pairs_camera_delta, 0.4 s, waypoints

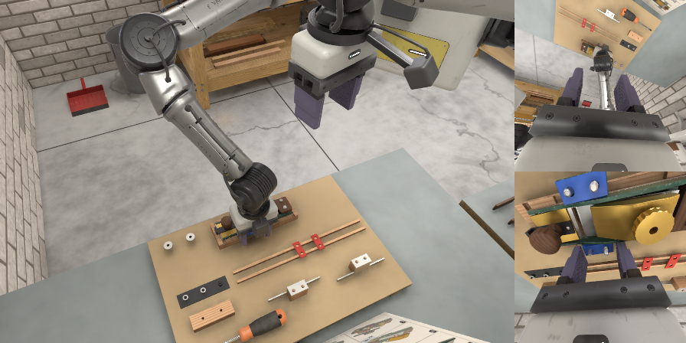R -9 142 854, -1 65 76, 91 -31 27, 48. L 89 -88 476, 0 65 76, -79 47 -40, 52. Base. Camera 808, 0 -65 -76

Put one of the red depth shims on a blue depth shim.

R: position x=+16 y=-13 z=-24 rotation rx=-0.1 ry=+9.8 rz=+11.6 grip=+8 | L: position x=+0 y=+0 z=+0 | base forward=+0 left=+0 turn_left=+0.0
